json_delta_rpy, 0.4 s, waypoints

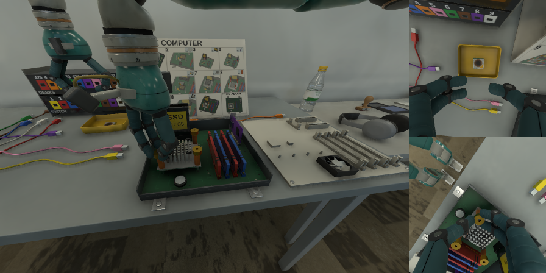R 408 46 71, 0 0 -100, 75 66 0, 7, tips 0 -13 145, 12 11 146, -12 12 146. L 647 263 125, 9 1 -100, 6 -100 -1, 33, tips 0 26 130, 12 -24 131, -12 -25 131. Base. Head -8 33. Camera 195 -13 235, 83 -12 -54, -14 -99 0

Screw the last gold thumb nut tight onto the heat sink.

{"right": {"position": {"x": 0.6, "y": 0.9, "z": 0.0}, "rotation": {"roll": 0.5, "pitch": -0.1, "yaw": -50.1}, "grip": 0.00, "thumb": {"thumb_x": 0.0, "thumb_y": 16.4, "thumb_z": -7.8}, "index": {"index_x": 0.0, "index_y": -13.0, "index_z": -5.6}, "middle": {"middle_x": 0.0, "middle_y": -13.0, "middle_z": -5.6}}, "left": {"position": {"x": 0.6, "y": 0.1, "z": 0.5}, "rotation": {"roll": 0.1, "pitch": 0.1, "yaw": 0.1}, "thumb": {"thumb_x": 0.0, "thumb_y": 0.3, "thumb_z": 0.0}, "index": {"index_x": 0.0, "index_y": 0.4, "index_z": 0.1}, "middle": {"middle_x": 0.0, "middle_y": 0.4, "middle_z": -0.1}}, "base": {"forward": 0.0, "left": -0.2, "turn_left": 0.0}}
